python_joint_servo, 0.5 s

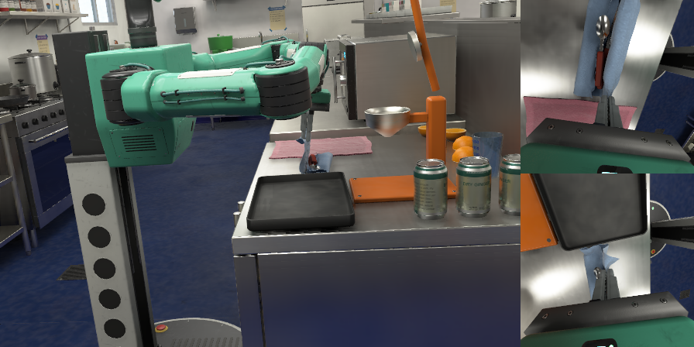R joints 91 27 -84 111 -79 96 -5, 472 -49 117, -13 1 -99, -99 1 13, 2. L joints 95 38 -91 115 102 -92 -13, 473 120 102, -14 0 -99, -99 2 14, 1. Torso joints 589. Base. Camera 490 -1461 408, -10 96 -26, 99 8 -8
right.servo_j([1.589, 0.473, -1.465, 1.933, -1.387, 1.678, -0.083])
right.gripper.move(0.002)
left.servo_j([1.661, 0.655, -1.589, 2.010, 1.783, -1.600, -0.233])
left.gripper.move(0.001)
torso.move(0.589)
base.move(0.000, 0.000, 0.000)

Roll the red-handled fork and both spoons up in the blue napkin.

right.servo_j([1.541, 0.425, -1.495, 1.686, -1.349, 1.704, -0.277])
right.gripper.move(0.000)
left.servo_j([1.613, 0.591, -1.610, 1.786, 1.836, -1.639, -0.390])
left.gripper.move(0.000)
